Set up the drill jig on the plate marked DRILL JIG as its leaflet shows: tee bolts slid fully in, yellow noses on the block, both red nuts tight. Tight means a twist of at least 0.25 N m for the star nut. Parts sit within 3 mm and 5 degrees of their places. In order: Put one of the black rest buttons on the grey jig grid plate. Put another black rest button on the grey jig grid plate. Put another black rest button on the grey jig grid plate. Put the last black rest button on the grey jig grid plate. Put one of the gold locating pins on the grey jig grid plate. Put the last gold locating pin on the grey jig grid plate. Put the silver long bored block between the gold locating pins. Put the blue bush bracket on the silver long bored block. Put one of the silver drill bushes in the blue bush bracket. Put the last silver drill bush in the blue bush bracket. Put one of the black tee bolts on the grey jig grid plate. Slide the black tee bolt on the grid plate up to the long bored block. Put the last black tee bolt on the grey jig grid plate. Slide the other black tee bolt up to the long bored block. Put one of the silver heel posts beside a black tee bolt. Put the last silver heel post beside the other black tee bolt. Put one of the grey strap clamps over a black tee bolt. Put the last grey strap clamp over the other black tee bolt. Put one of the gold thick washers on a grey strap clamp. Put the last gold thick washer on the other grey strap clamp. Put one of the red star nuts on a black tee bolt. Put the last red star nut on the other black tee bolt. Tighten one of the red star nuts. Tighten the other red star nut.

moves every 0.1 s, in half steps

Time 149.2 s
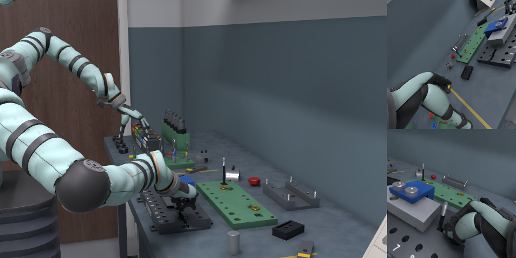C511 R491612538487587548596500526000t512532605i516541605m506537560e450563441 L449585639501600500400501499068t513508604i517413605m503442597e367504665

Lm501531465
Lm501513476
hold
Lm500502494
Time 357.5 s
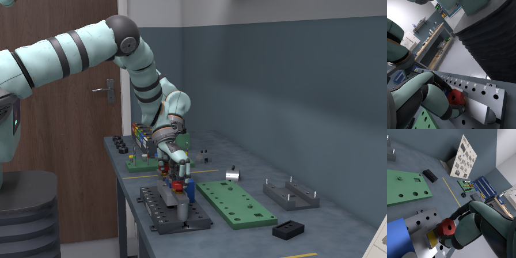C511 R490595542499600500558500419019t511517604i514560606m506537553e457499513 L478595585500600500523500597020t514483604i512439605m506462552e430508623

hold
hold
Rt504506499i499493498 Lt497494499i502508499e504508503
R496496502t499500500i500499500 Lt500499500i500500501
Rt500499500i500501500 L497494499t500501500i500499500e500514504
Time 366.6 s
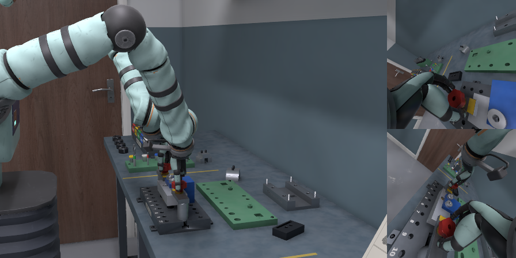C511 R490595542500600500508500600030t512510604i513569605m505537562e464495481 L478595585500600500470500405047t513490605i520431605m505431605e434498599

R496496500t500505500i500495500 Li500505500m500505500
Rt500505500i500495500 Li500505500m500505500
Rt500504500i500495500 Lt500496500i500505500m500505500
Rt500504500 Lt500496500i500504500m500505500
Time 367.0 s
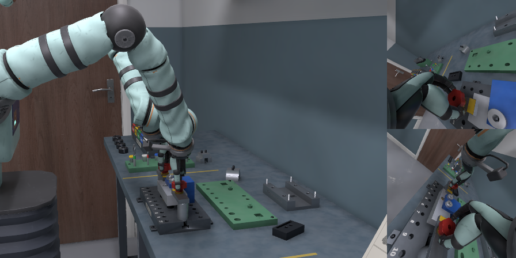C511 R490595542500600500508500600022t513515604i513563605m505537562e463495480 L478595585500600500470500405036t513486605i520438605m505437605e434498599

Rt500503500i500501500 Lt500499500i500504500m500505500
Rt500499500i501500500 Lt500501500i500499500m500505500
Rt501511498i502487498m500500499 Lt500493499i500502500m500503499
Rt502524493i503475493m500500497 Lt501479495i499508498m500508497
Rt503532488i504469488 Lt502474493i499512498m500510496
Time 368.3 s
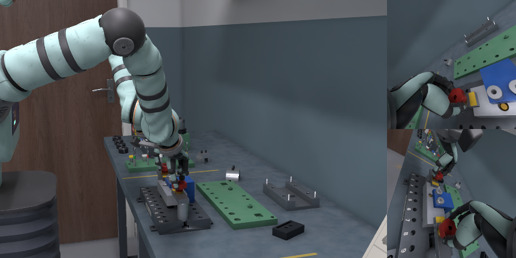C511 R489595543500600500555500584016t505519603i517559605m505537555e464497474 L477595586499600500428500431028t519482604i519440605m504443605e431496610

Rt515532488m500501498 Lt494468488
hold
R500496496499502498500t516533487i502470487
Lt492468487
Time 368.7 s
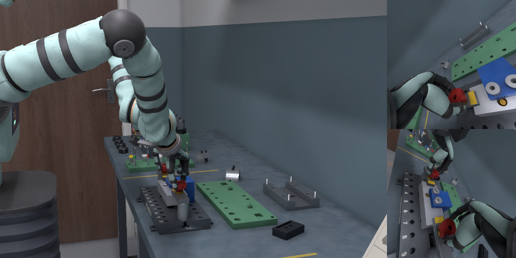C511 R489595543500600500559500581017t507519604i515559605m505538553e464498474 L477595586500600500425500434027t519481604i519440605m504443605e430496611

L500496496500502500500
R500496496500502500500
R498496496500510500500t514533487i504470488 L500496496500510500500
R499496498500520500500 L500496496500522500500t492468487
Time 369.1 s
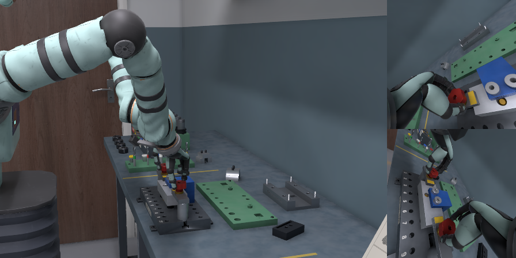C511 R489595543500600500562500579018t510518604i513560605m505538553e464498474 L477595586500600500423500436028t517481604i519440605m504443605e430496612

R499496498500532500500 L500496496500534500500
R498496496500538500500 L499496498500538500500
R498496496500526500500 L498496496500526500500t494469488
L498496496
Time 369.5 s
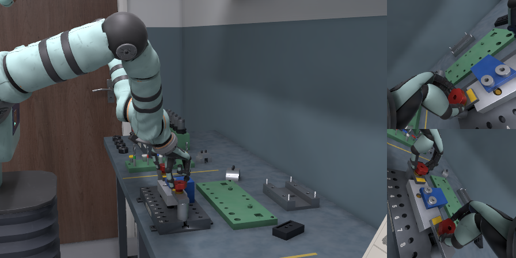C511 R490595543500600500577501564018t512518604i512560605m505538553e465499475 L478595586500600500411500455027t515481604i519440605m504442605e429497618

hold
Lt493469488
R498496496499506498500 L498496496498504501500
R496496497499516498500 L498496496498514501500
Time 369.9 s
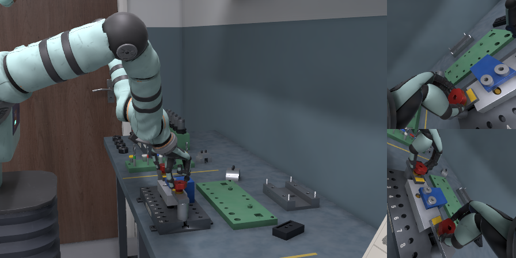C511 R490595543500600499578500563018t513518604i512560605m505538553e465499475 L478595586500600500410500456027t515481604i519440605m504443605e428497618

R496496497500526500500 L498496496500526500500
R496496497500540500500 L498496496500540500500
R496496497502548499500 L498496496500548500500
R496496497502532499500 L497496495499534498500e490504521
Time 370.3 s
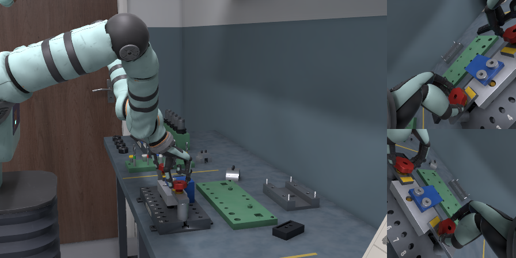C511 R490595543500600500592500540018t512518604i512560605m505538553e465499479 L478595586500600501402500481027t515481604i519439605m504444605e425498625

R498496496500512500500 Lt492469487
hold
hold
L498496496500500500500
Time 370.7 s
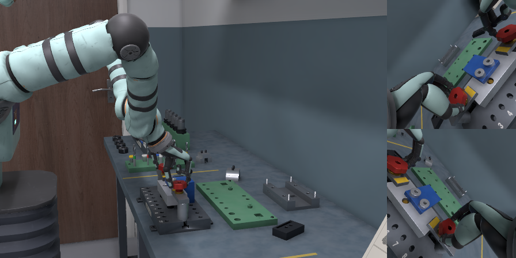C511 R490595543500600500593500537018t511518604i512560605m505538553e465499480 L478595586500600500401500485027t516481604i519439606m504444605e425498626

Lt489469487i500519494m502512494
hold
hold
hold
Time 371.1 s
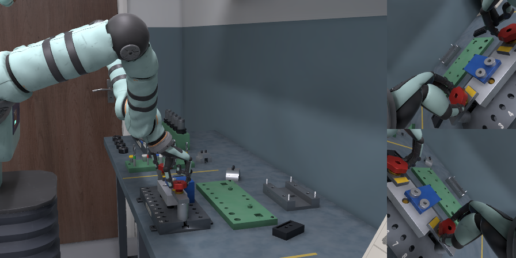C511 R490595543500600500593500537018t511518604i512560605m505538553e465499480 L478595587500600500401500483027t515482604i520440605m505444605e425498626

Lt489468487m500511495
L498496496500500500500
hold
hold
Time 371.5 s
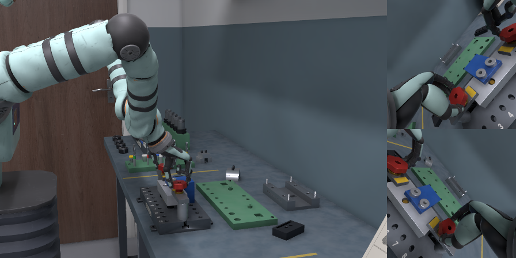C511 R490595543500600500593500537018t512518604i512560605m505538553e465499480 L478595587500600500402500481027t514482604i520440605m505444605e425498625

hold
L497496499500500500500
hold
hold
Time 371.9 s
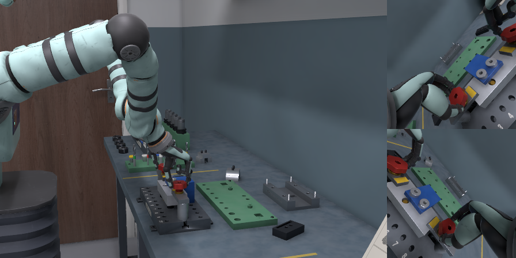C511 R490595543500600500593500537018t512518604i512560605m505538553e465499480 L477595587500600500402500479027t514481604i520440605m505444605e425498625

hold
L498496496t491469488i498517495
L499496494500510500500t496485496i499508498m500505498
L497496490500514500500t501500500i501500500m500499500
L497496490498512501500t500501500i501499500
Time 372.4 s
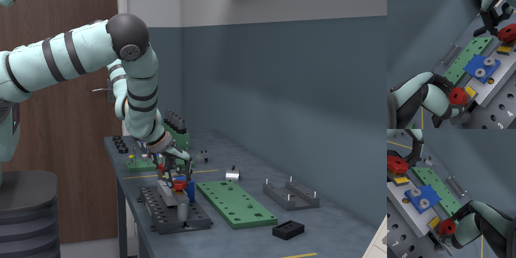C511 R490595543500600500593500537018t512518604i512560605m505538553e465499480 L477595586500600500401500484030t515483604i520438606m504443605e425498626

Lt499502500i501499500m501498500
Lt498502500i500499500m501498500
Lt499503500i500498500m501497500
Lt499508500i499492500m501489500
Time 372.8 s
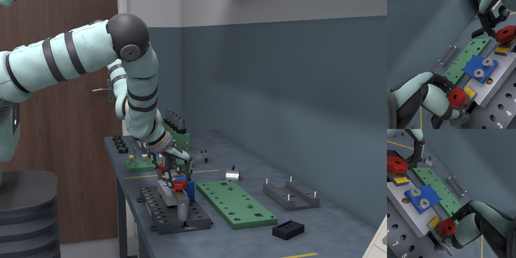C511 R490595543500600500593500537018t512518604i512560605m505538553e465499480 L478595586500600500401500486036t514486605i521435606m505439605e425498626

Lt499507500i499491500m501488500
Lt499504500i499495500
Li500501500m500498500
hold
Lm500502500
L498496496
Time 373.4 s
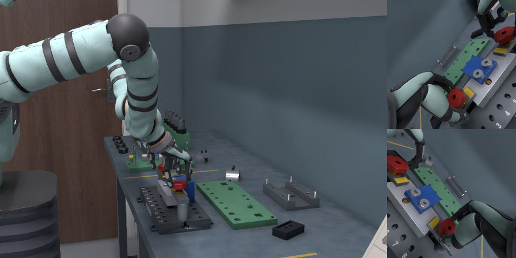C511 R490595543500600500593500537018t512518604i512560605m505538553e465499480 L477595585500600500401500486048t513491605i520431606m505430605e425498626

hold
L498496496
hold
hold
R496496497500518500500 L499498498500514500500
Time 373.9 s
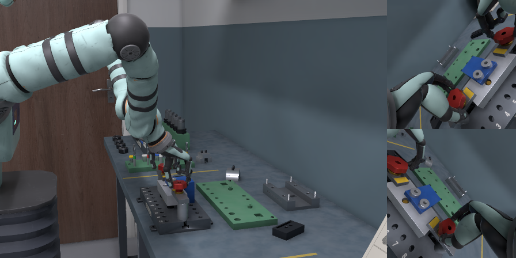C511 R490595543500600500593500537018t512518604i512560605m505538553e465499480 L478595585500600500401500486048t513491605i520431606m505431605e425498626

R497496499500534500500 L499498498500530500500
R497496499500550500500 L497496499500546500500
R497496499499558498500 L496496500500556500500e486498521
R496496497499540498500 L496496502499538498500
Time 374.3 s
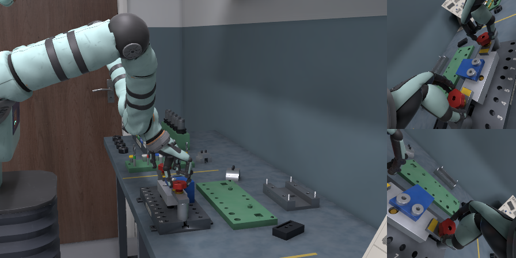C511 R490595543500600500600500505018t508518604i513560605m505538553e464499488 L478595585499600500402499519048t513491605i520431606m505431605e422498630

R495496496500518500500
L497498495500502500500
Rt518533486
hold
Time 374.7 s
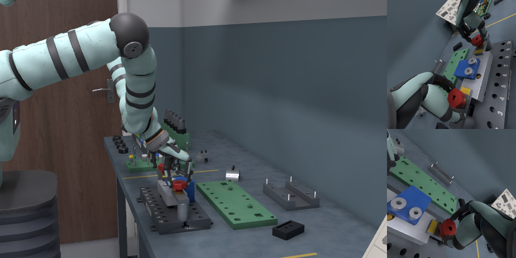C511 R490595543500600500600500499017t506519604i513560605m505538553e464498490 L478595585500600500403500525048t513491605i520431606m505431605e422498631

R497496495498510501500
R497496495498520501500
R497496495500528500500t519534486
R497496495500532500500
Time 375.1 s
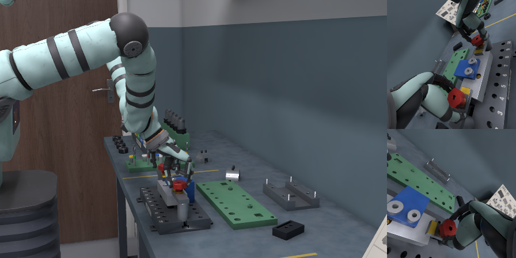C511 R490595543500600500599500489017t504519604i514560605m505538553e464498493 L478595585500600500403500525048t513491605i520431606m505431605e422498631

R496496493500524500500t522534485
R496496493
hold
hold
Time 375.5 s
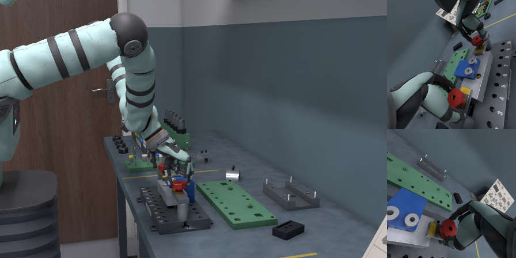C511 R490595543500600500598500481017t503519603i515560605m505538553e463498495 L478595585500600500403500525048t513491605i520431606m505431605e422498631

R498496496500500500500
hold
hold
hold
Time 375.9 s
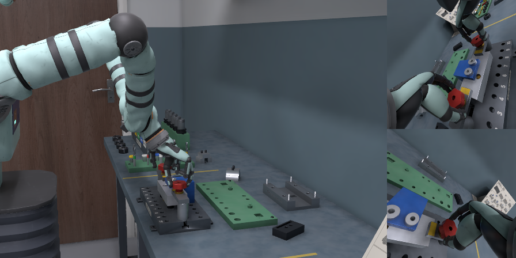C511 R490595544500600501599500484017t503519603i515560605m505538553e463498494 L478595585500600500403500524048t513491605i520431606m505431605e422498631

R499498498500500500500
hold
R498496496
hold
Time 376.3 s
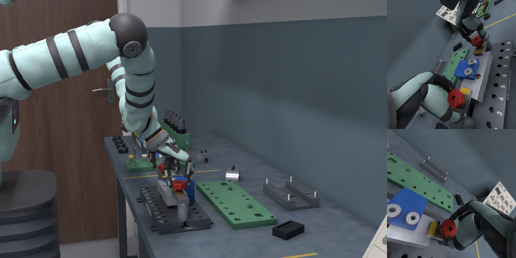C511 R490595544501600501599499486017t503519603i514559605m505538553e463498494 L478595585500600500403500524048t513491605i520431606m505431605e422498631

R499498498500500500500
hold
hold
hold
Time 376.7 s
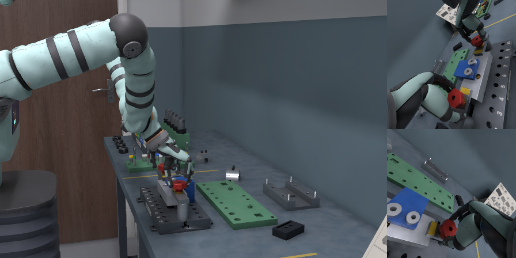C511 R490595544501600501599499488018t504518603i514559605m505538553e464499493 L478595585500600500403500524048t513491605i520431606m505431605e422498631

R497496495498512501500t518530490i503475491
R496496493498520501500t509511499i500491498
R495496496498516501500t500499500i499500500
Rt500498500i498501500
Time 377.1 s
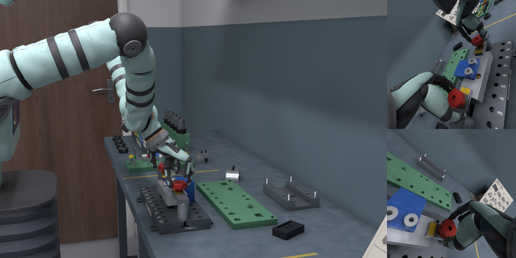C511 R490595543500600500598500480019t502517603i516561606m505538553e463498495 L478595585500600500403500524048t513491605i520431606m505431605e422498631

Rt501498500i499502500
Rt501498500i499502500
R497498495t502494500i499504500m500500501
Rt505491500i498509499m500499504
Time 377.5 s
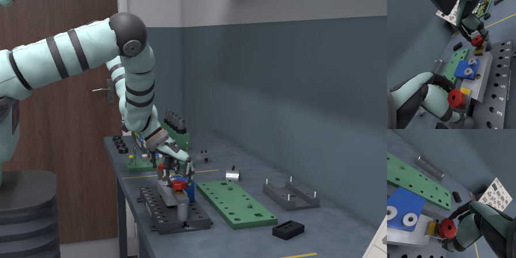C511 R490595543500600500598500479026t504513603i515565606m505538553e463498495 L478595585500600500403500525048t513491605i520431606m505431605e422498631

Rt507494501i497509499m500500505
Rt507497501i498504500m500500505
R497494499t505500501i499499500m500500505 L498494501
R498474492500496500500m500499504 L496474505500498500500
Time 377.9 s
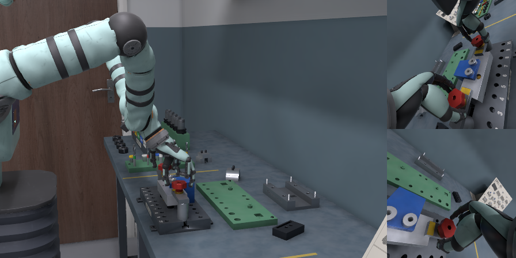C511 R490594543500600499598500479032t511509604i513570605m505537560e463498495 L478594585500600500403500524048t513491605i520431606m505431605e422498631

R499456480500490500500m500499503 L490458512500496500500
R497458447502480499500t501501500m500500502 L475460535500494500500
R499472415500472500500 L461470563500492500500
R500484401501468502500e499502363 L453482579500490500500e432506573
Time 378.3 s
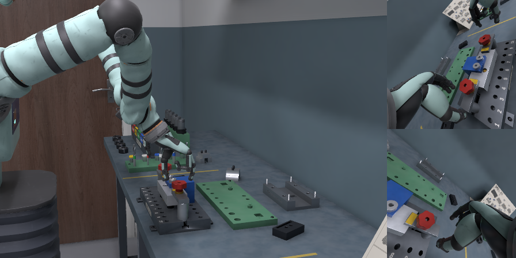C511 R490587529500600500600500497031t512509605i513570605m505537562e462492480 L472587596500600499402500519048t513491605i520431606m505431605e413492637

R500492396500466500500e489520348 L450490587501488502500e421528586
R501494398500464500500e473524352 L449494589501486502500e413532579
R500494401500464500500e457530356 L449494589500488500500e409526563
R499492399500464500500e439528365 L449492588500488500500e406524553
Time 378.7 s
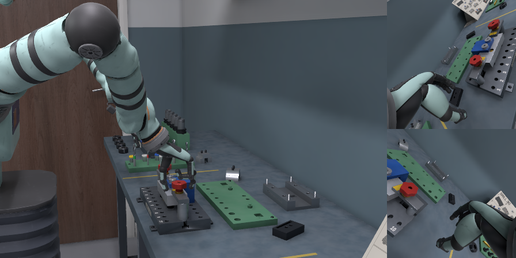C511 R490586507500600500597500524031t513509605i513570605m505537562e456497446 L461586616500600499400500510048t513491605i520431606m505431605e393498655

R500494396500466500500e425528377 L448494586501488502500e406524544
R501494398500468500500e420528393 L451494584501488502500e412518530
R502494404500470500500e420524415 L456494577501490502500e421516521
R502494427500478500500e440516445 L468494560502494499500e438514512
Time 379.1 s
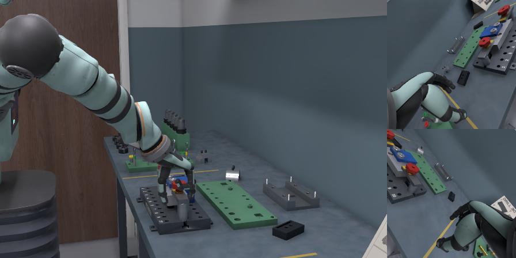C511 R491585485500600501589500546031t513509605i513570605m505537562e438502422 L451585633500600500400500502048t513491605i520431606m505431605e373502663

R501496450498486501500e461512468 L478496541502496499500
R501496475 L489498522
hold
hold
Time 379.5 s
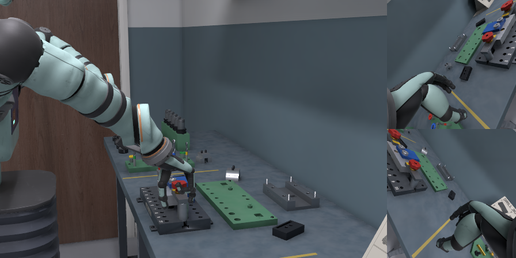C511 R491585481500600500587500550031t513509605i513570605m505537562e433504417 L449585638500600500400500500048t513491605i520431606m505431605e367503664

hold
R497496499
hold
hold
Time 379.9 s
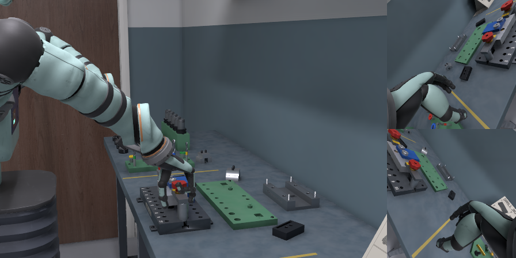C511 R491585481500600500587500550031t513509605i513570605m505537562e432504417 L449585637500600500400500500048t513491605i520431606m505431605e367503664

hold
hold
hold
hold
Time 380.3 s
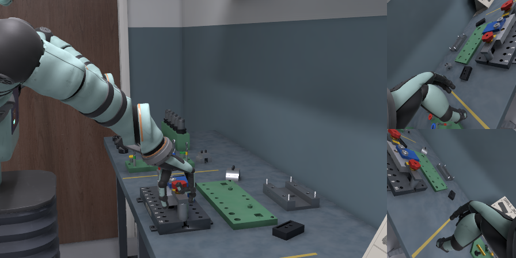C511 R491585481500600500587501550031t513509605i513570605m505537562e433504417 L449585637500600500400500500048t513491605i520431606m505431605e367503664

hold
hold
hold
hold
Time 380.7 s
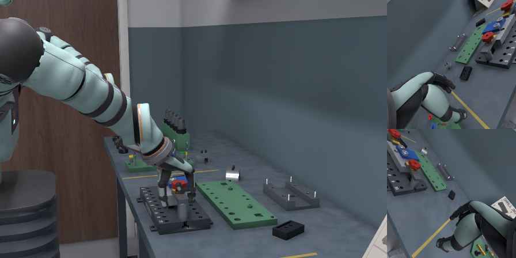C511 R491585481500600500587501550031t513509605i513570605m505537562e433504417 L449585637500600500400500500048t513491605i520431606m505431605e367503664

done
